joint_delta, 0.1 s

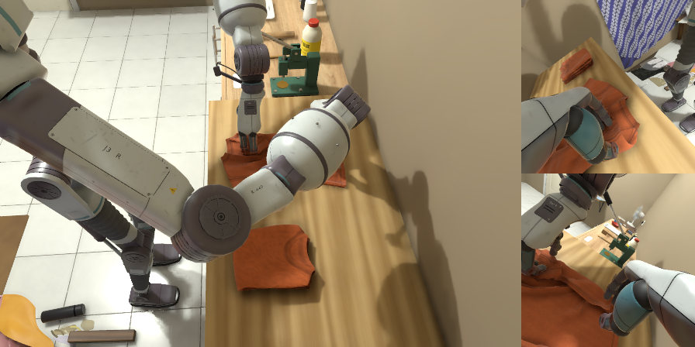R joints 63 28 -72 81 88 -59 -49, 659 29 84, 0 1 -100, -1 100 1, 30, tips 21 33 153, 30 83 154, 5 83 154. L joints 89 41 -124 113 75 -33 -16, 452 83 33, 0 21 -98, 0 98 21, 36, tips 22 -29 153, 30 -84 154, 6 -85 154. Torso joints 569. Base. Camera 437 -731 922, 4 60 -80, 100 -7 0

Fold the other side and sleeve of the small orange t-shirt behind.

Rt500500500i500500500m500500500 L501491501499494489513492t499495500i500504500m500504500 B500500500
